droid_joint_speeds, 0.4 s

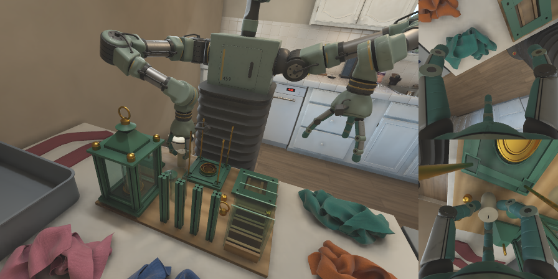R joints 94 29 -118 127 -126 79 -93, 361 -116 75, 0 0 -100, 99 -17 0, 35, tips 0 -24 147, 23 13 146, -22 13 146. L joints -16 118 15 129 -95 84 -71, 336 374 262, 0 0 -100, 0 -100 0, 142, tips 0 82 147, 71 -41 147, -71 -41 147. Torso joints 392. Base. Camera 963 186 530, -83 -27 -50, -36 93 9

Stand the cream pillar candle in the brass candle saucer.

[0.00, 0.00, 0.00, 0.00, 0.00, 0.00, 0.00, 0.87, 0.000, 0.008, -0.004, -0.011, -0.005, -0.004, 0.008, -0.006, -0.004, 0.00, 0.00, 0.00, 0.00, 0.00, 0.00, 0.00, 0.00, 0.000, 0.000, 0.000, 0.000, 0.000, 0.000, 0.000, 0.000, 0.000, 0.000, 0.000, 0.000, 0.000]
